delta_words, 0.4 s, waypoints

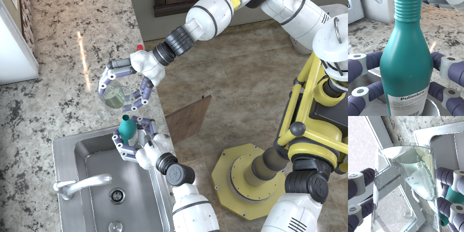R -167 1079 605, -73 58 -36, 66 73 -17, 97, tips 30 -62 234, 29 60 234, -29 64 234, -29 -65 234. L -119 1238 513, -64 37 67, 72 1 69, 69, tips 30 49 234, 29 -46 233, -29 -49 234, -29 51 235. Camera 2199, 6 90 43, 100 -7 0

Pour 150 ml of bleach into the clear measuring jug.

R right 2 up 6 near 3 tipaway 4 tipleft 3 close 15t500518497i500470494m500469495r500533495 L right 1 up 1 near 1 tipaway 0 close 14t500471493i500536489m500540489r500459488
